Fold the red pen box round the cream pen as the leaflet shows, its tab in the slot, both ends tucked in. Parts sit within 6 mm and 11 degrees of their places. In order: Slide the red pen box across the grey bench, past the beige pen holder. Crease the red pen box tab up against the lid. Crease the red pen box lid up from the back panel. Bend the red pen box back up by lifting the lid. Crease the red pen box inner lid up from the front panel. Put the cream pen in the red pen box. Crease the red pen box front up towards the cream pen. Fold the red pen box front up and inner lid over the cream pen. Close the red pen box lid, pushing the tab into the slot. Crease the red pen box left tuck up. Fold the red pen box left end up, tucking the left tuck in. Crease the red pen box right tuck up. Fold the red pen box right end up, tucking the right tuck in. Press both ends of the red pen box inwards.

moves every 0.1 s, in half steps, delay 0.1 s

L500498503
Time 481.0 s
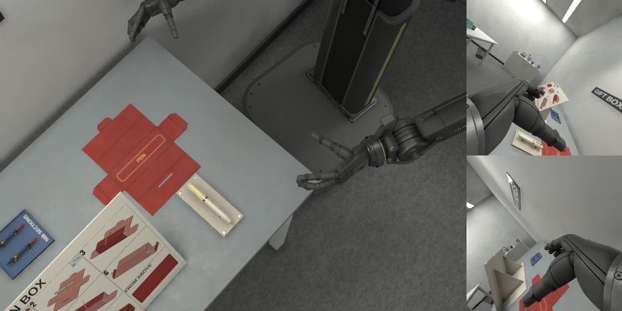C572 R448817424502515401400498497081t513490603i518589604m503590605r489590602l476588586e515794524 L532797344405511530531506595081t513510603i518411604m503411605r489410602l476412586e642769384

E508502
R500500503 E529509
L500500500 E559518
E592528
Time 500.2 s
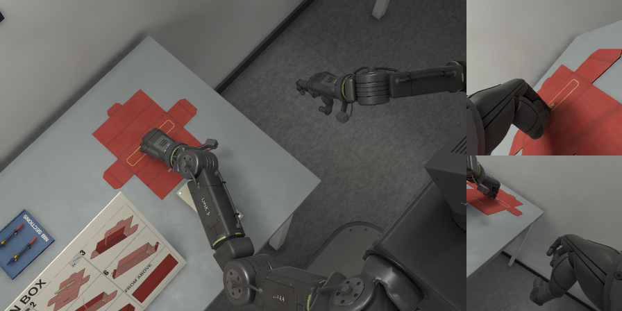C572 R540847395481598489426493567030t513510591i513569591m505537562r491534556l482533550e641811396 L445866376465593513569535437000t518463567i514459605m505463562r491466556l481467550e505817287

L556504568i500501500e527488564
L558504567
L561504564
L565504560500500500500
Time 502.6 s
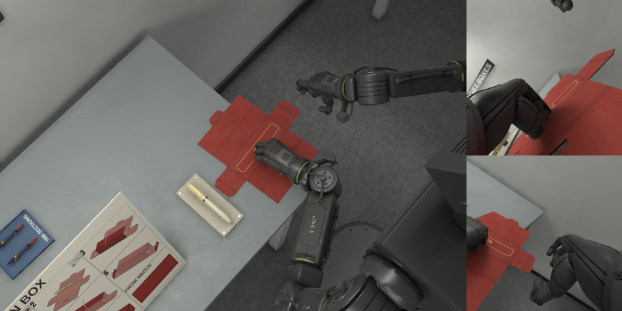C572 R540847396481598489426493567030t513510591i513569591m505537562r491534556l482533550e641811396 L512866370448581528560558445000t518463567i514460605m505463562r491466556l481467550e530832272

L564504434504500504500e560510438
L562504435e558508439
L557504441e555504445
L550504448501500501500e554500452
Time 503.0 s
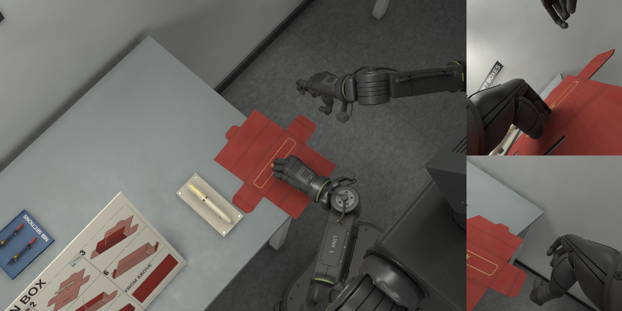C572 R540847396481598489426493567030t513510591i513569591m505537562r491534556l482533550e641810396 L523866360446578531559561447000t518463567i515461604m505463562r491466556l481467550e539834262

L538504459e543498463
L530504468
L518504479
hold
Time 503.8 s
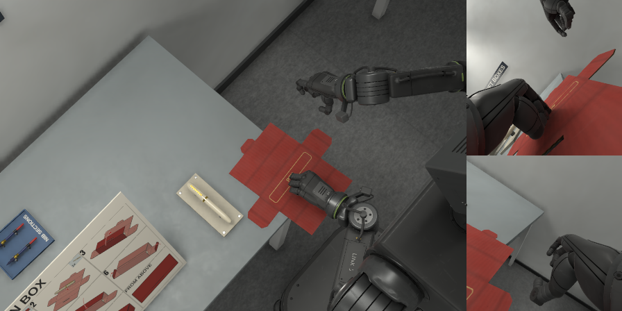C572 R540848396481598489426493567030t513510591i513569591m505537562r491534556l482533550e641810396 L531866352445578531558562447000t518463567i515461604m505463562r491466556l481467550e547834254

R415514452493496490500 L500486497497514500500
R394522439492496489500 L492484500497528500500i500503499
R384530432492494489500 L482484504496540499500i499500500
R381536429493494490500 L473486507496546499500i500499500
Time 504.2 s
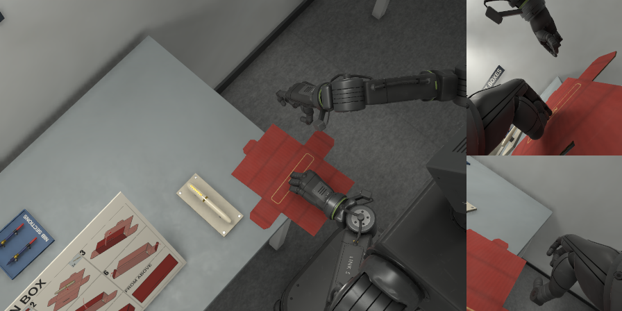C572 R529850390486598485424499565030t513510591i513569591m505537562r491534556l482533550e627817393 L531865352447578534555561443000t518463568i515464603m505463562r491466556l481467550e545833252

R389550430492494491500 L469488508497546500500i500498501
R398562435492494491500e388514453 L466492508497546500500
R424566449492494491500e414506462 L465494510497546500500i499496501
R451558464493494490500 L465498510494548500500i499498501
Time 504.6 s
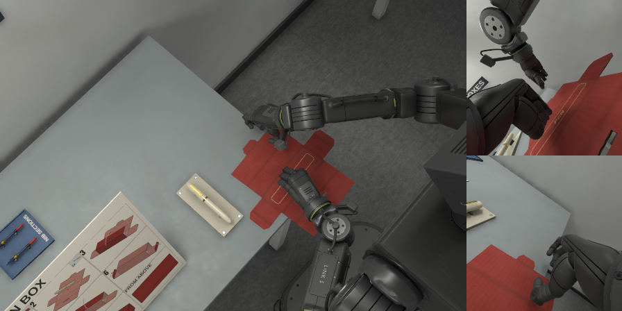C572 R508859377493598479422508562030t513510591i513569591m505537562r491534556l482533550e606821385 L526863354459579545536559428000t518463567i515462604m505463562r491466556l481467550e532830246

R476540482 L465500510494548500500
L466502508496548499500
L469504508497546500500e415456500
L472506506497546500500
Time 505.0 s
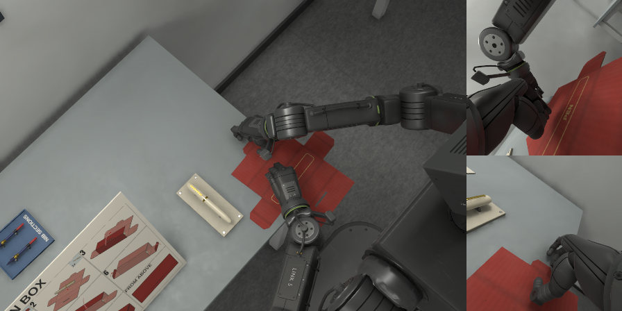C572 R503866374498597476421513560030t513510591i513569591m505537562r491534556l482533550e598822382 L520863356473581552514557419000t518463567i514460604m505463562r491466556l481467550e517824244

L477508503496546499500
L483510500496544499500
L490514499496532499500
L497518497
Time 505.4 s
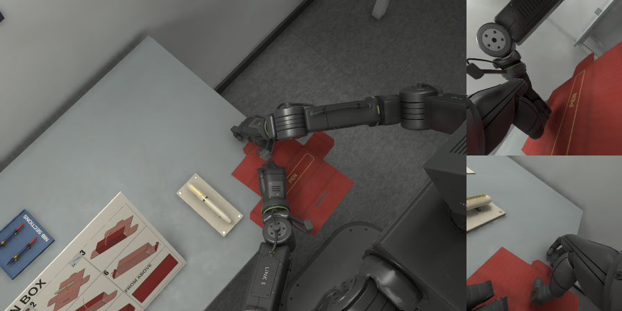C572 R503866374498597476421513560030t513510591i513569591m505537562r491534556l482533550e598822382 L517865357487582556493555417000t518463567i514460605m505463562r491466556l481467550e505817245

L501514499
hold
hold
hold
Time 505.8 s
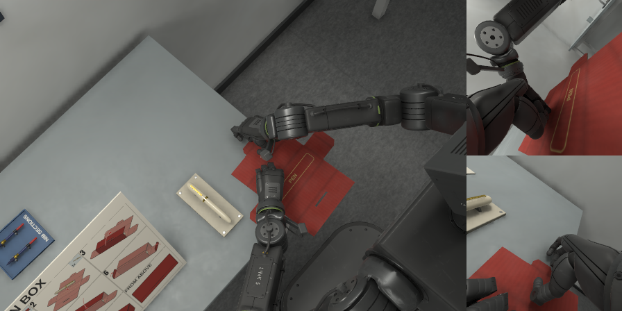C572 R503866373497597477421512560030t513510591i513569591m505537562r491534556l482533550e598822382 L517866357490582556489555417000t518463567i514458605m505463562r491466556l481467550e503816245

R507508499499502501500 L501508501
R513514496 L503510503
R516518496 Li500502499
R513514496
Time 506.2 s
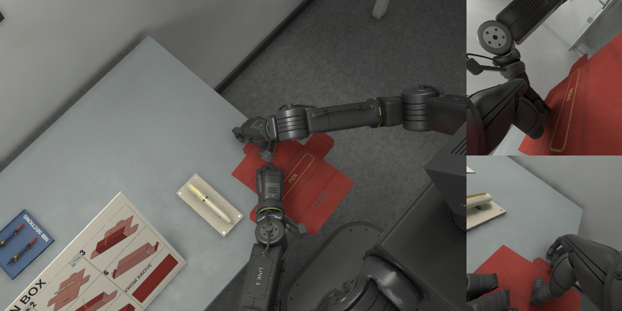C572 R504867373497597476422512561030t513510591i513569591m505537562r491534556l482533550e599822381 L517866357490582556489555417000t518463567i514458605m505463562r491466556l481467550e504816245

R511510494 L503510503
R511504494 Li501504499
R513504493
R513502493
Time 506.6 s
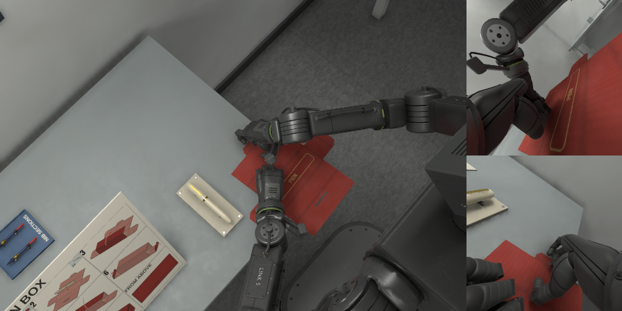C572 R506868372496597476422512561030t513510591i513569591m505537562r491534556l482533550e601823381 L517866357490582556489555417000t518463567i514458605m505463562r491466556l481467550e504817245

R510502493i499500501 Li501505498
R510502493
R509500494
R508496497i500496501 Li501504499
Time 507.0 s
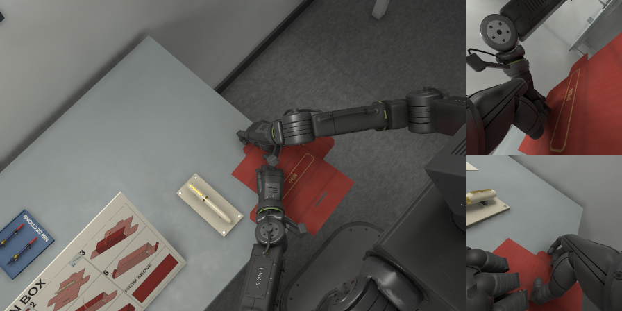C572 R507868371496597476421512561032t513510591i512572591m505537562r491534556l482533550e602823380 L517866357490582556489555417000t518463567i514458605m505463562r491466556l481467550e504817245

R507494499 Li501506498
R504492499i500493501 Li501504499
R506490497i501492500 Li501506498
R506488497i501491499
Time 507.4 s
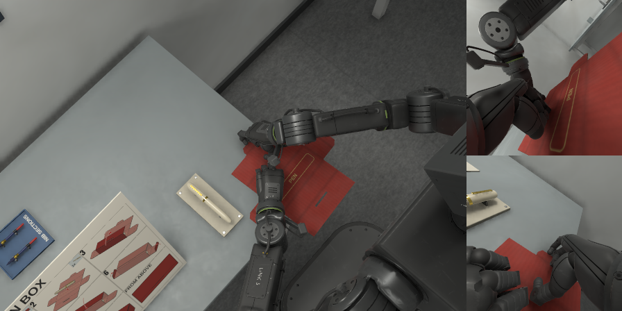C572 R508867371497597476422512561032t513510591i512573593m505537562r491534556l482533550e603823381 L517866357491582556489555417000t518463567i514458605m505463562r491466556l481467550e504817245

R509488494i501490498 Li501506498
R510490493
R509488494i501489498
R504488496i502488497
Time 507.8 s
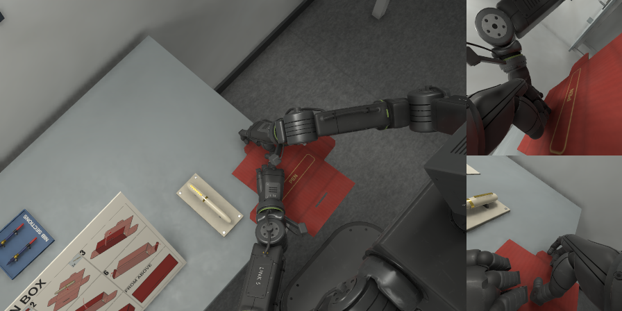C572 R508865371496597476422512561032t513510591i512574593m505537562r491534556l482533550e603823381 L517866357491582556489555417000t518463567i515460605m505463562r491466556l481467550e504817245

R500486500i502487497
R493488507i500499499
R483498514i499505501
R480512517i499507501
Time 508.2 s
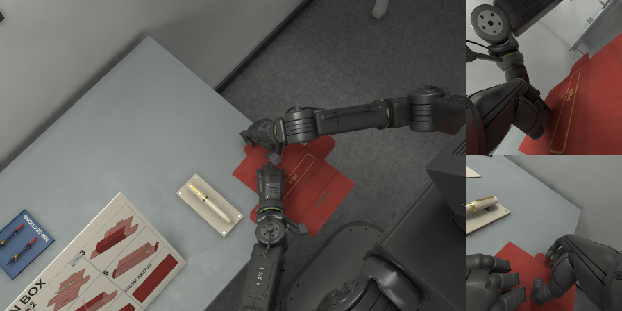C572 R508863371497597476422512561027t513510591i514563590m505537562r491534556l482533550e603823381 L517866357490582556489555417000t518463567i514459605m505463562r491466556l481467550e504817245

R484514513
hold
hold
hold
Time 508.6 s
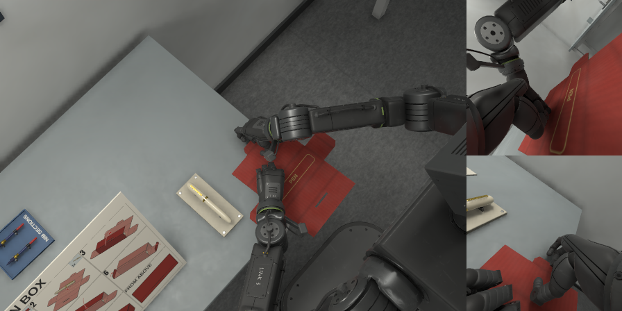C572 R505865373497597476422512561030t513510591i513569591m505537562r491534556l482533550e600822381 L517866357491582556489555417000t518463567i515460605m505463562r491466556l481467550e504817245

hold
R503510503500502500500
R504518501
R507522499
R510518496500502500500
R511510494
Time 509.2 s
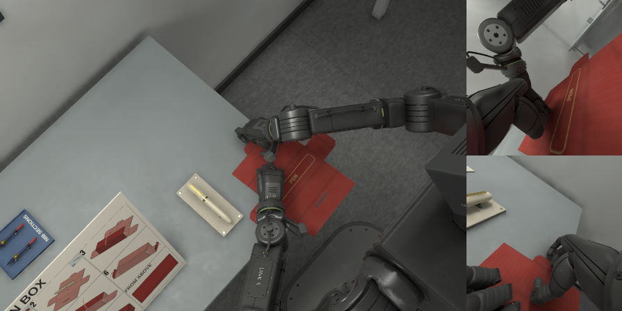C572 R506867373497597476422512561030t513510591i513569591m505537562r491534556l482533550e601823381 L517866357491582556489555417000t518463567i515460605m505463562r491466556l481467550e504817245

R513504493
R510498493i500500501
R510496493
R510494493
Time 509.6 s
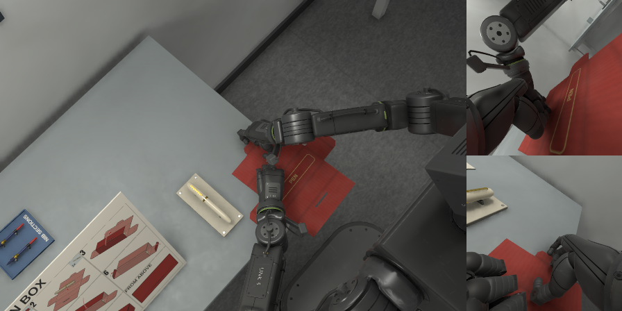C572 R507868372496597476423512562031t513510591i513570591m505537562r491534556l482533550e602824380 L517866357491582556489555417000t518463567i515460605m505463562r491466556l481467550e504817245

R510492493
R510490493i500496500
R511492492i500495500
R511494492i500493500
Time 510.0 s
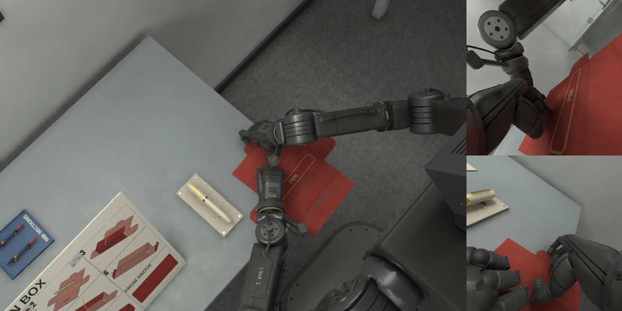C572 R508867371496597476423512562032t513510591i512573592m505537562r491534556l482533550e603824380 L517866357491582556489555417000t518463567i515460605m505463562r491466556l481467550e504817245

R514496489i501492499
R516498487i501490499e511500506
R520502486i501488499
R521504485i501485499 Li500505498
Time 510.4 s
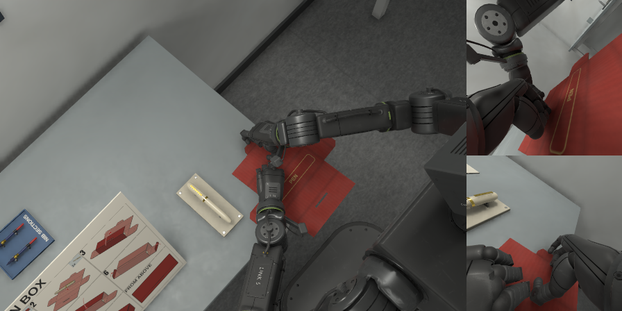C572 R510866370496597476423512562034t513510591i512577592m505537562r491534556l482533550e604824380 L517866357491582556489555417000t518463567i515460605m505463562r491466556l481467550e504817245

R521506482i502484498
R520512483i502482498
R518518485i502481498 Li500503499
R513520490i501488499
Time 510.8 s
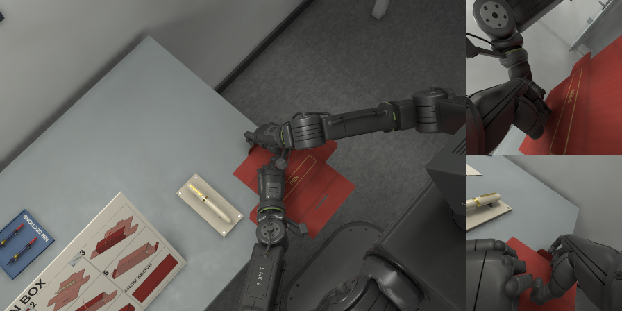C572 R512865368495597477423511562030t513510591i513569590m505537562r491534556l482533550e607824381 L518866357491582556489555417000t518463567i515461604m505463562r491466556l481467550e504817245

R504512496
R499498501i500500501
R493482507i499504502
R484474513i499507502 Li500503499
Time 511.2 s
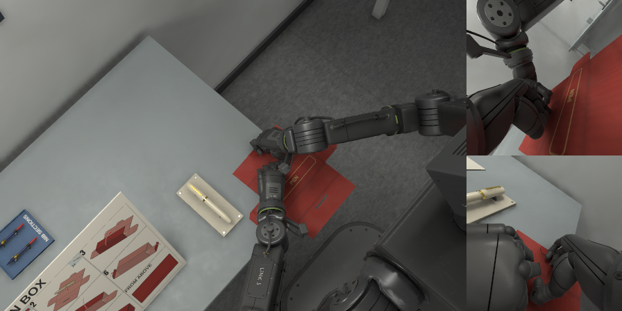C572 R514868367496597476423512562024t513510591i514558589m505537562r491534556l482533550e608825380 L517866357491582556489555417000t518463567i515461604m505463562r491466556l481467550e504817245

R480474517i498509502
R482484515i498509502
Ri498508501 Li500502499
Ri499504500
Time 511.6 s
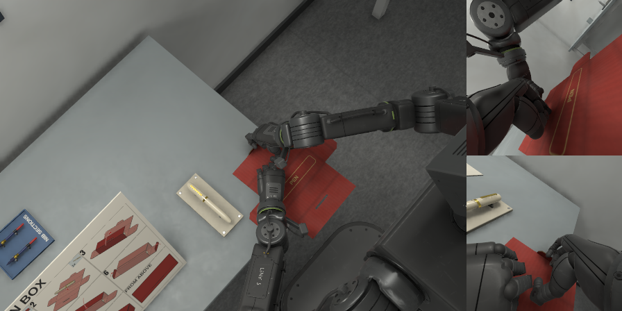C572 R511864369496597476423512562029t513510591i513566592m505537562r491534556l482533550e605824381 L517866357491582556489555417000t518463567i515461604m505463562r491466556l481467550e504817245

Ri500501499
Li500503499
Ri500499500
R499502501 Li500502499
R496508507500502500500 L499514501i500501499
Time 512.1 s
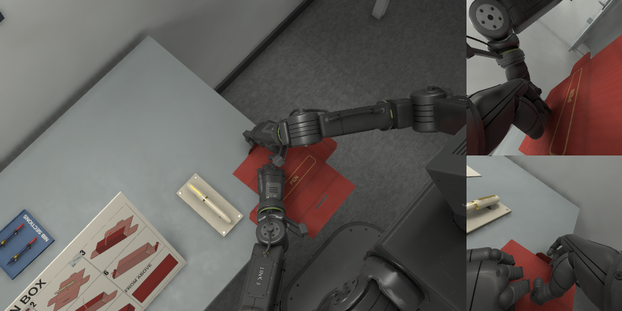C572 R510863369496597476423512562030t513510591i513569591m505537562r491534556l482533550e604824381 L517866357491582556489555417000t518463567i515461604m505463562r491466556l481467550e504817245

R496514507501504501500 Li500501499
R500518503 L499514501
R509516494
R516508487 L497514503i499500500
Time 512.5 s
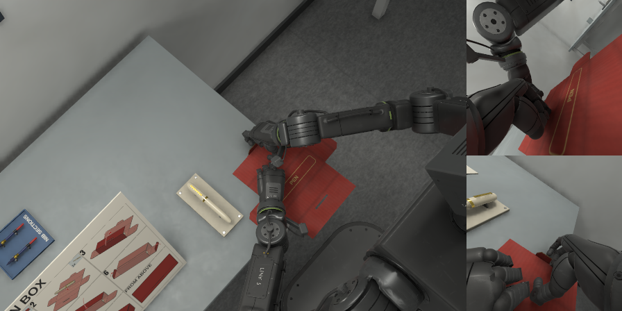C572 R510865370496597477424512563030t513510591i513569591m505537562r491534556l482533550e604824381 L517866357491582556489555417000t518463567i515461604m505463562r491466556l481467550e504817245

R518502485
R518502485 L497514503
R516504487 Li499500499
R513508490 Li499500499
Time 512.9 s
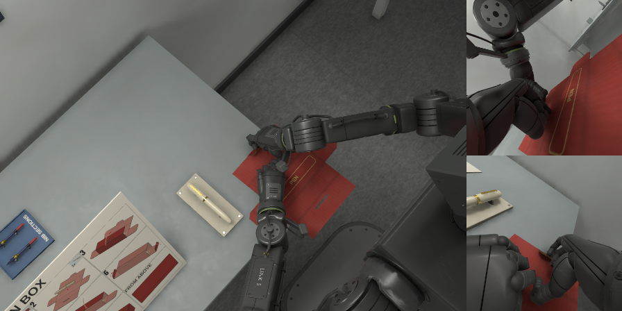C572 R512866368495597477424511564031t513510591i513570592m505537562r491534556l482533550e607825380 L517866357491582556489555417000t518463567i514460605m505463562r491466556l481467550e504817245

R510510493 Li499499500
R507512496
R504512499i500498500 Li499498500
R503512500 Li499497500
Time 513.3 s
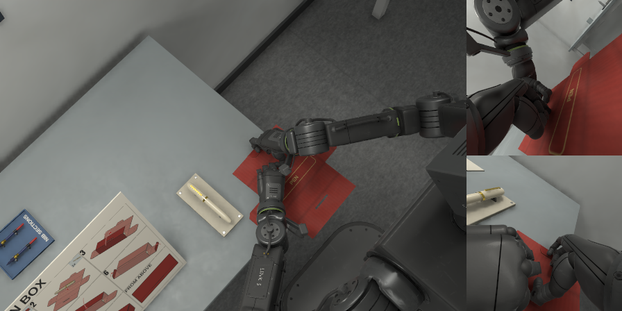C572 R514867366495597477424511564030t513510591i513570591m505537562r491534556l482533550e608826379 L517866357491582556489555417000t518463567i514460604m505463562r491466556l481467550e504817245

Ri500498500
R503510500499500499500 Li499496501
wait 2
R501502501i500498502 Li498496501
R501494501 Li498495501
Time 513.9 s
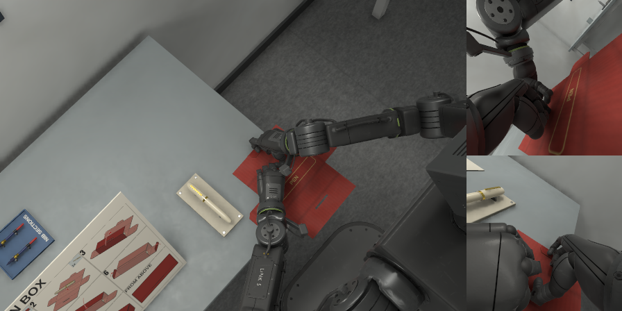C572 R514868366495597477424511564030t513510591i513569590m505537562r491534556l482533550e609826379 L517866357491582556489555417000t518463567i514459605m505463562r491466556l481467550e504817245

R497486503
R493480507i500498501
R486476514
R482476518
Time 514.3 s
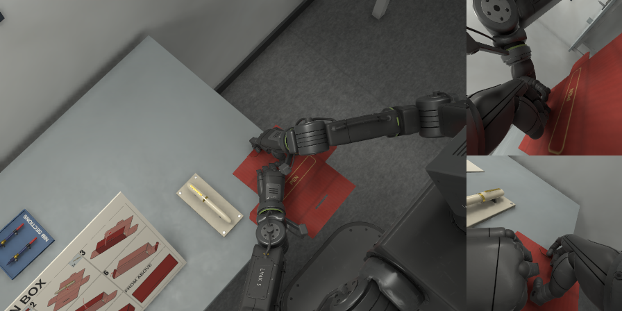C572 R514866366495597477424512563029t513510591i513568592m505537562r491534556l482533550e608825379 L517866356491582556489555417000t518463567i514458605m505463562r491466556l481467550e504817245

R484482516i500501500
hold
Li499496500
hold
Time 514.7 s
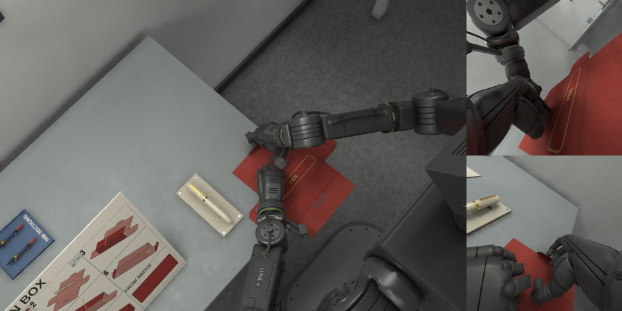C572 R511863368496597477424512564030t513510591i513568592m505537562r491534556l482533550e606824380 L517866357491582556489555417000t518463567i514457605m505463562r491466556l481467550e504817245

hold
hold
hold
R500502503 Li499497500
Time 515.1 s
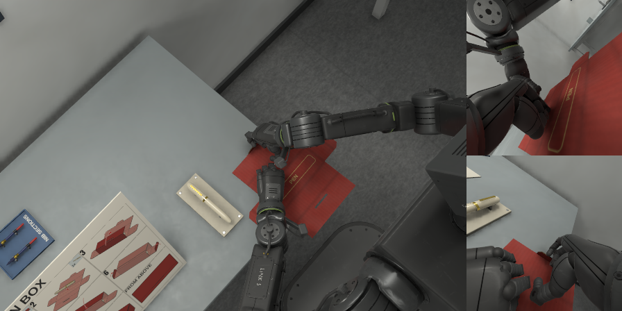C572 R511862368496597477424512563030t513510591i513568592m505537562r491534556l482533550e605824380 L517867357491582556489555417000t518463567i514457605m505463562r491466556l481467550e504817245

hold
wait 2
R496500518
R494502534
R504512550e508488525
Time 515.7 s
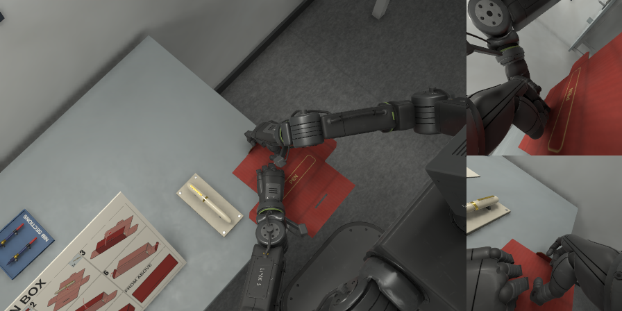C572 R511863370495597477424512563030t513510591i513568592m505537562r491534556l482533550e605824380 L517867357491582556489555417000t518463567i514457605m505463562r491466556l481467550e504817245

R518522552
R528528540
R531526520
R525522506
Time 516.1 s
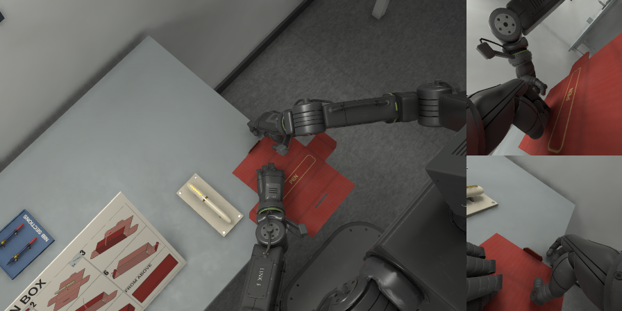C572 R514866377496597476424512563030t513510591i513568592m505537562r491534556l482533550e608823384 L517867357491582556489555417000t518463567i514457605m505463562r491466556l481467550e504817245

R517518497
R513512493 Li499498500
R511506492
R511504492i500501500
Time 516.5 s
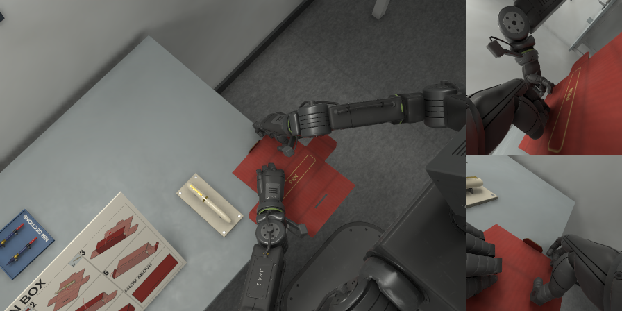C572 R516868377495597477424511564030t513510591i513568591m505537562r491534556l482533550e611823384 L517867357491582556489555417000t518463567i514457605m505463562r491466556l481467550e504817245

R510504493
R509504494
R507504496i500498500
R507500496
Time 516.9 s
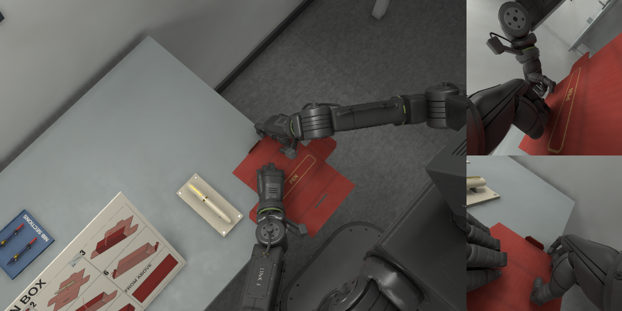C572 R518868376495597477424511563032t513510591i513572591m505537562r491534556l482533550e613824384 L517867357491582556489555417000t518463567i514457605m505463562r491466556l481467550e504817245

R506494497i500495500
R506490497
R503484497i500493500
R504482496i500492500
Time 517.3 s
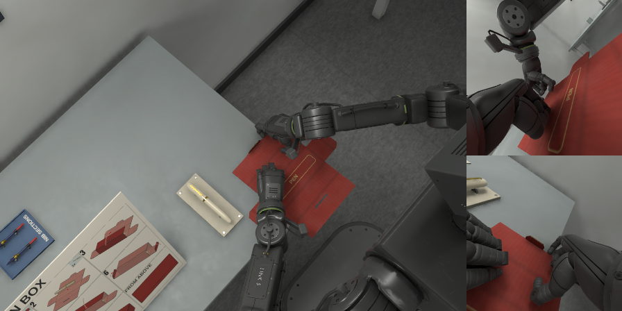C572 R518867375495597477424512563032t513510591i513574592m505537562r491534556l482533550e613824384 L517866357491582556489555417000t518463567i514457605m505463562r491466556l481467550e504817245

R507480496501502501500i500491499
R510480493503502503500i500490499
R510482493503500506500i501489498
R510482490503500506500i501489498
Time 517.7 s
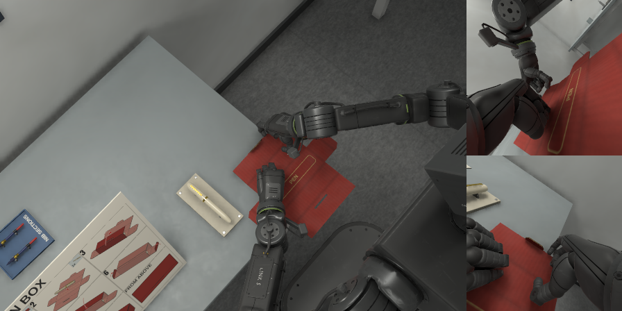C572 R519864375494597478424510564032t513510591i512573592m505537562r491534556l482533550e614823384 L517866357491582556489555417000t518463567i514457605m505463562r491466556l481467550e504817245

R510484490504500504500i501488498 Li499497500
R511486489504500504500i501488498
R510488490i501487497
R503490497
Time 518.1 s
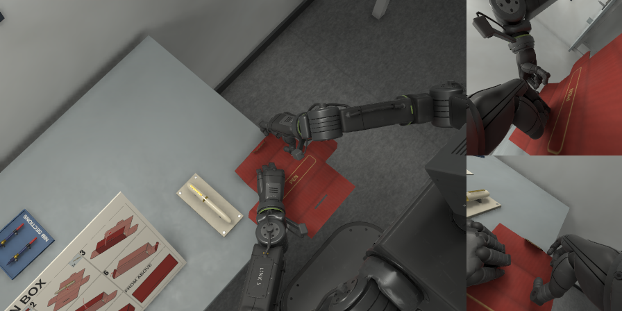C572 R520861374491598480424506564031t513510591i512572592m505537562r491534556l482533550e616824384 L517866357491582556489555417000t518463567i514457605m505463562r491466556l481467550e504817245

R491492506i501488497
R480506514497500497500i501489498
R473518521496500496500i500497500
R474530520493500493500i499506502
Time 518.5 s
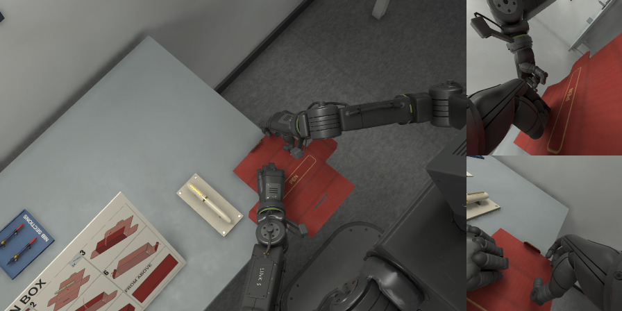C572 R518861375491598480424507564025t513510591i514560589m505537562r491534556l482533550e615823384 L517867357491582556489555417000t518463567i514457605m505463562r491466556l481467550e504817245

R483534517493500493500i499509502
R490526510494500494500i499507501
hold
Li499498500
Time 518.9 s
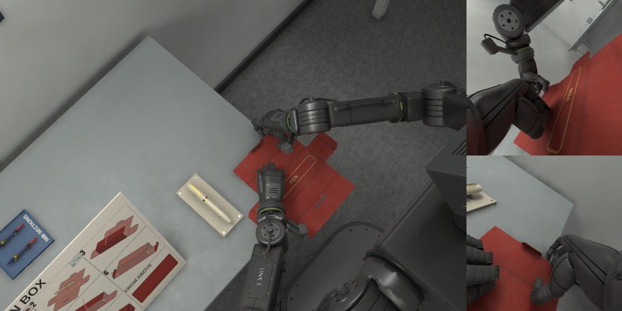C572 R515865377495597476424512564030t513510591i513568591m505537562r491534556l482533550e611823384 L517867357491582556489555417000t518463567i514457605m505463562r491466556l481467550e504817245

hold
hold
R510510501500502500500 L497510503
R520518503 L497508503
R524518499500504500500
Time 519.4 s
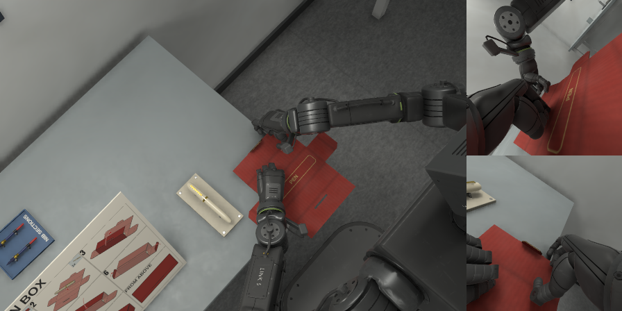C572 R516866378495597476424512564030t513510591i513569591m505537562r491534556l482533550e611823384 L517867357491582556489555417000t518463567i514457605m505463562r491466556l481467550e504817245

R523510492501502501500
R518502487506502506500e523500500
R516494487511500511500e527502499
R516486487514500517500
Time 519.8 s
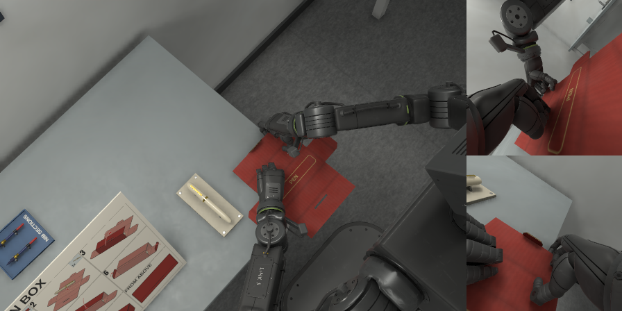C572 R519868377493597478425510565031t513510591i513570591m505537563r491534556l482533550e615824383 L517866357491582556489555417000t518463567i514457605m505463562r491466556l481467550e504817245

R516478487517500520500
R518476485518500521500i500497500
R520476483518500521500i501496500 L499508501
R524480479518500521500i501495499m501499500
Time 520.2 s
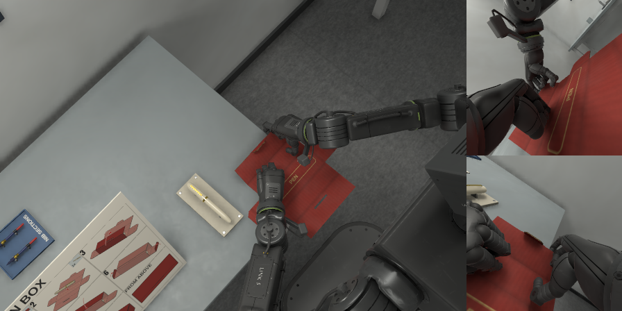C572 R521865375483598488425495566032t513510591i512572592m505537562r491534556l482533550e620825382 L517866357491582556489555417000t518463567i514457605m505463562r491466556l481467550e504817245

R526484477518500521500
R527490476517500520500i500494499
R524496479515498518500i501493499
R521498482511498514500m500501501
